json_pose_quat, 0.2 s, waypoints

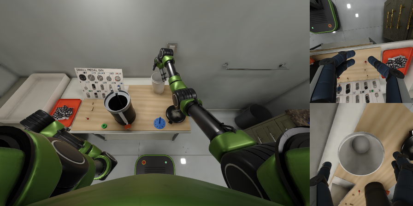R 791 -34 1070, -1 -1 -100, -82 -57 1, 126, tips 0 -81 142, 12 79 143, -12 79 144. L 291 561 1081, 5 5 -100, 21 98 6, 30, tips 0 24 145, 12 -23 146, -12 -23 147. Base. Head 0 58. Camera 104 2 1702, 53 0 -85, 0 -100 0
{"right": {"position": [0.791, -0.034, 1.070], "rotation": [0.006, 0.887, -0.462, -0.003], "gripper": 0.126, "thumb": [0.000, -0.081, 0.142], "index": [0.012, 0.079, 0.143], "middle": [-0.012, 0.079, 0.144]}, "left": {"position": [0.291, 0.561, 1.081], "rotation": [0.024, 0.104, 0.994, 0.029], "gripper": 0.030, "thumb": [0.000, 0.024, 0.145], "index": [0.012, -0.023, 0.146], "middle": [-0.012, -0.023, 0.147]}, "base": [0.000, 0.000, 0.000], "head": [0.000, 1.012]}

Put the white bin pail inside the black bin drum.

{"right": {"position": [0.791, -0.034, 1.050], "rotation": [0.006, 0.889, -0.459, -0.004], "thumb": [0.000, -0.080, 0.142], "middle": [-0.012, 0.080, 0.144]}, "left": {"index": [0.012, -0.024, 0.146]}}
